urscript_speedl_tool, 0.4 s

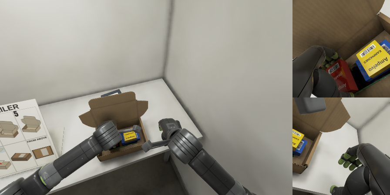R 74 539 296, -1 99 14, -13 -14 98, 49, tips 15 15 124, 21 79 125, 4 79 125, -12 79 121, -28 82 109. L -154 597 319, -9 100 -3, 28 0 -96, 70, tips 14 -7 124, 21 -91 125, 4 -92 125, -12 -92 121, -28 -88 109. Base. Head -7 46. Camera 661, 0 72 70, 100 0 0

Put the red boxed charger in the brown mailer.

speedl(in_tool([0.000, 0.000, 0.000, 0.00, 0.00, 0.00]), a=5) # right
rq_move(123) # right
set_thumb([0.000, 0.000, 0.000]) # right
set_index([0.000, 0.000, 0.000]) # right
set_middle([0.000, 0.000, 0.000]) # right
set_ring([0.000, 0.000, 0.000]) # right
set_little([0.000, 0.000, 0.000]) # right
speedl(in_tool([0.005, -0.003, 0.067, 0.00, 0.00, 0.00]), a=5) # left
rq_move(66) # left
set_thumb([-0.001, 0.061, 0.005]) # left
set_index([0.001, -0.033, 0.000]) # left
set_middle([-0.001, -0.021, 0.000]) # left
set_ring([0.001, -0.013, -0.001]) # left
set_little([0.000, -0.002, 0.000]) # left
set_base([0.000, 0.000, 0.000])
set_head([0.00, 0.00])
